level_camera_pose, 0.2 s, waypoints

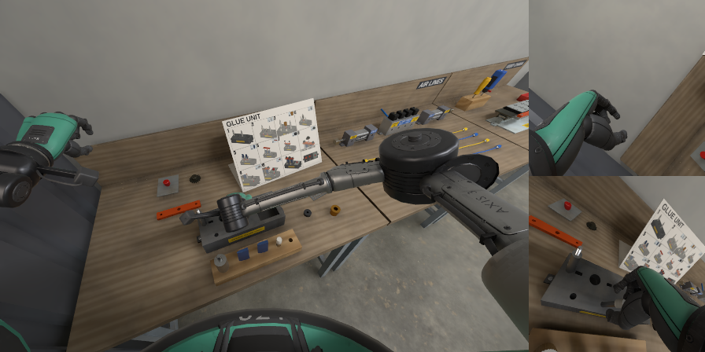R -90 537 311, 2 100 -1, -13 1 99, 21, tips 15 22 124, 15 71 126, 6 44 75, -10 40 66, -21 39 59. L -422 280 374, -29 71 64, -4 66 -75, 13, tips 15 -27 125, 15 -67 125, 6 -43 74, -10 -40 66, -21 -39 60. Base. Head -2 47. Camera 657, 0 74 68, 100 0 0
R478634328502600499487501599021t500500500i500500500m500500500r500500500l500500500 L395570344471571564496566425013t500500500i500500500m500500500r500500500l500500500 B500500500 E500500

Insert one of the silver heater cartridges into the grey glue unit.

R478634328499600498487502599021t500500501 L395570344471571564496566425014l500501500
